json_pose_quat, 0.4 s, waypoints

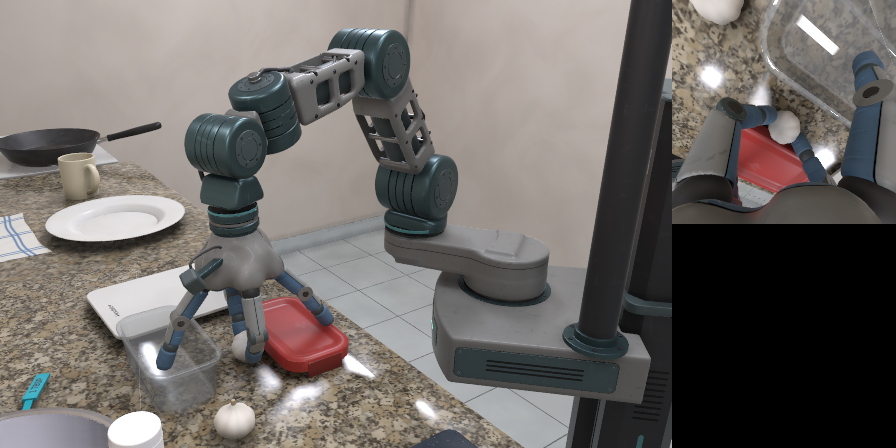R 408 341 28, -3 -2 -100, 57 -82 0, 31, tips 0 -24 157, 105 0 152, 0 25 157, -111 0 149. Camera 161 985 452, 18 -92 -36, -98 -20 0
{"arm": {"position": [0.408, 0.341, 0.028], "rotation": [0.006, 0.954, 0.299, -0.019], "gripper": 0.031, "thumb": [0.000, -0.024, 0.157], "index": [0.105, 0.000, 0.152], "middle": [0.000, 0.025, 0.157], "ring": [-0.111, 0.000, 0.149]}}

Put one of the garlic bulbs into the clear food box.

{"arm": {"position": [0.408, 0.342, 0.032], "rotation": [0.004, 0.954, 0.299, -0.018], "gripper": 0.016, "thumb": [0.000, -0.016, 0.153], "index": [0.097, 0.000, 0.156], "middle": [0.000, 0.011, 0.151], "ring": [-0.104, 0.000, 0.153]}}
